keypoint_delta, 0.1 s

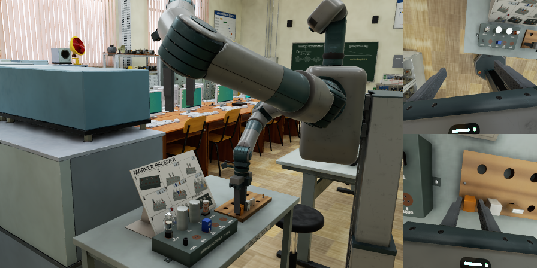R 186 664 1448, 0 100 0, 58 0 81, 42. L -59 130 994, 0 100 0, 37 0 93, 128. Base. Camera 709, 0 21 98, 100 -2 0

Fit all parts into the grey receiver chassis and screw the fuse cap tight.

R500500499517499523485499479 L500500500 B500500500
